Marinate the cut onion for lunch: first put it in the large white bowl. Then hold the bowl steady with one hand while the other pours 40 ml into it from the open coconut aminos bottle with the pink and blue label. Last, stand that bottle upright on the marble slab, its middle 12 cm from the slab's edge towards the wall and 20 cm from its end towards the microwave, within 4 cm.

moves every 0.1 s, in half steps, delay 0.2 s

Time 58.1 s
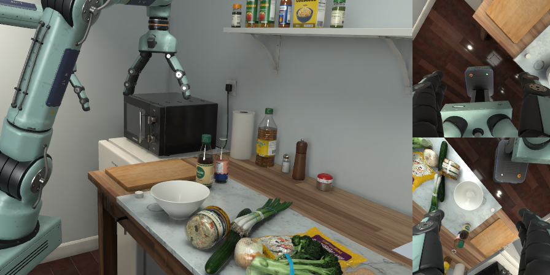C514 R466542549500600500402500521152t500408677i515590678m485590678e430487469 L378563596500600500598500479152t500592677i515409678m485409678e308494542

hold
R507508492500506500500t500504500i500497500m500497500
R520518479500514500500t500507500i500493500m500493500
R536534461500526500500t500510500i500490500m500490500
R553548448500536500500t500510500i500490500m500490500
R563558436500544500500t500509500i500490500m500490500
R567562431500548500500t500507500i500490500m500490500
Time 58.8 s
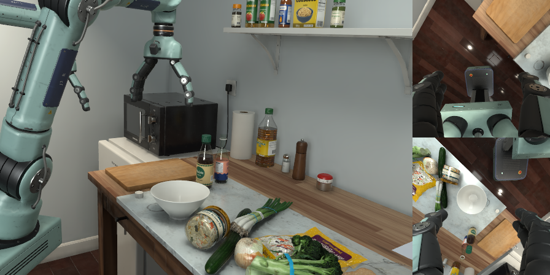C514 R474549542500600500407500538138t500419677i515580679m485580679e430487465 L378563596500600500598500479152t500592677i515409678m485409678e308494542

R567564429500548500500t500506499i500490499m500490499
R569564430501548498500t500506499i500491499m500491499
R569564430501548498500t500506500i500496500m500496500
R568564428500548500500t500499500i500499500m500499500
R570566428500550500500t500504502i500492501m500492501
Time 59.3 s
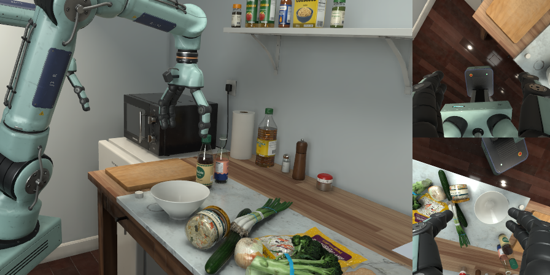C514 R494568521499600500437499578113t500430677i515566678m485566678e429487461 L378563596500600500598500479152t500592677i515409678m485409678e308494542

R569566430499550497500t500499500i500499500m500499500
R567564429499548497500t500503500
R567564429501548498500t500504500i500499500m500499500
R569564430501548498500t500504499i500501500m500501500
R571566431499548497500
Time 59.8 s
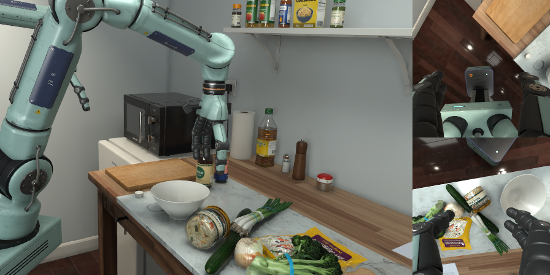C514 R511584504499600500474500597109t500432677i515564678m485564678e435489467 L378563596500600500598500479152t500592677i515409678m485409678e308494542

R569564430499548497500
R566562433501546498500
R557552441501540498500
R544542456501532498500
R530528472499522497500
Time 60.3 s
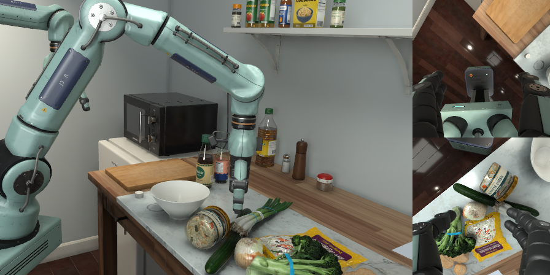C514 R529601486499600500517500599107t500435676i515564678m485564678e448496478 L378563596500600500598500479152t500592677i515409678m485409678e308494542

R518516483498512499500
R508506490500506500500
R503502497
hold
hold
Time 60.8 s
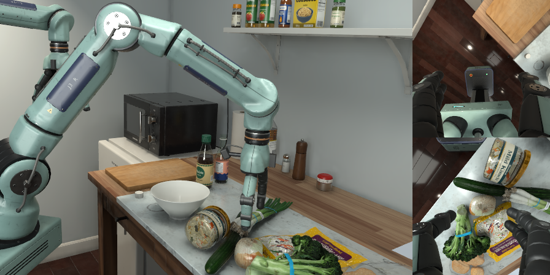C514 R534606481500600500529500596107t500434676i515564678m485564678e453499481 L378563596500600500598500479152t500592677i515409678m485409678e308494542

hold
hold
R499526504500504500500t500502500i500498500m500498500
R500554506500510500500i500501500m500501500
R500572506500512500500t500506501i500495500m500495500
R500574506500510500500t500500501i500499500m500499500
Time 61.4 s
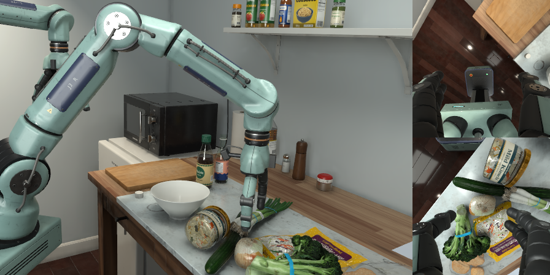C514 R533610482500600500531500595105t500435676i515563678m485563678e455501483 L378563596500600500598500479152t500592677i515409678m485409678e308494542

R499568504t500500501
R499558502501502498500t500509500i500493500m500493500
R499544502t500500499i500499500m500499500
R500528500t500500499i500499500m500499500
R499514497
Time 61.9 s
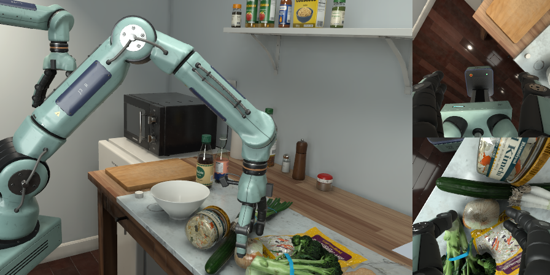C514 R534627483500600500536500593095t500442677i515559678m485559678e462507487 L378563596500600500598500479152t500592677i515409678m485409678e308494542

hold
hold
hold
hold
Rt500501500i500499500m500499500
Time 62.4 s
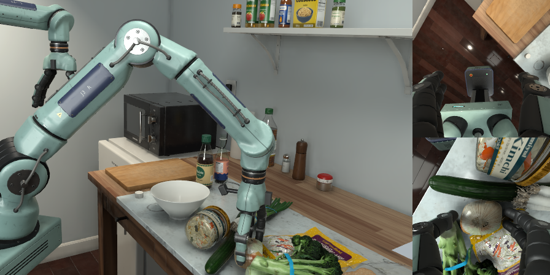C514 R534630483500600500536500593097t500439676i515559678m485559678e462508487 L378563596500600500598500479152t500592677i515409678m485409678e308494542

Rt500504500i500496500m500496500
hold
Rt500504500i500495500m500495500
Ri500495500m500495500
Rt500502500i500495500m500495500
Rt500503500i500495500m500495500
Rt500505500i500495500m500495500
Rt500505500i500495500m500495500
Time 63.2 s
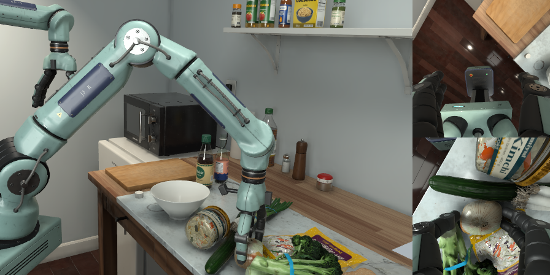C514 R534630483500600500536500593085t500444676i515552678m485551678e462508487 L378563596500600500598500479152t500592677i515409678m485409678e308494542

Rt500503500i500498500m500498500
Rt500509499i500494499m500494499
Rt500515499i500489499m500489499
Rt500517499i500488499m500488499
Rt500518498i500486498m500486498
R500494500i500485498m500485498
R499472502
R499442502
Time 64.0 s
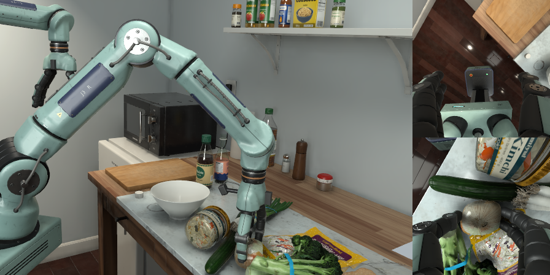C514 R534630483500600500536500593076t500450676i515548678m485548678e462507487 L378563596500600500598500479152t500592677i515409678m485409678e308494542

R499410502t500517498i500488499m500485498
R497390503
R486386518
R471398537499498502500
R450434563497496501500
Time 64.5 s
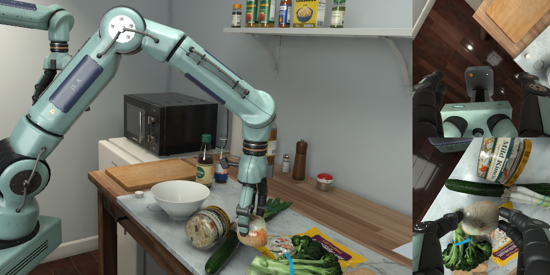C514 R532607485500600501536499593071t500452676i515545678m485546678e452498481 L378563596500600500598500479152t500592677i515409678m485409678e308494542

R435472584500494500500
R427498594500490500500
R426508596499488502500
R426510596499486502500
R426510596499484502500
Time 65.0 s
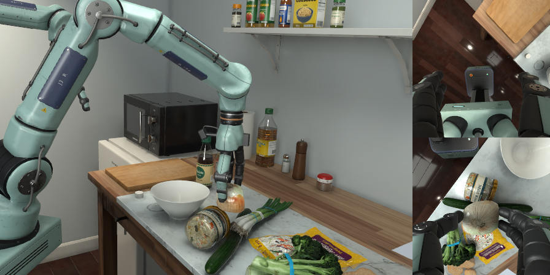C514 R516599506500600500530500595071t500452676i515545678m485546678e441491476 L378563596500600500598500479152t500592677i515409678m485409678e308494542

R425510595502482501500
R425510593502480501500
R428508592502480501500
R430508591500482500500
R438508579500484500500
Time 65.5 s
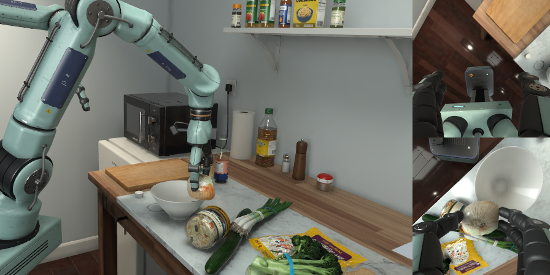C514 R496602531500600500513500599071t500452676i515545678m485546678e438490478 L378563596500600500598500479152t500592677i515409678m485409678e308494542

R450508562501486503500
R469504538501490503500
R482502522
R492498510
R497498503
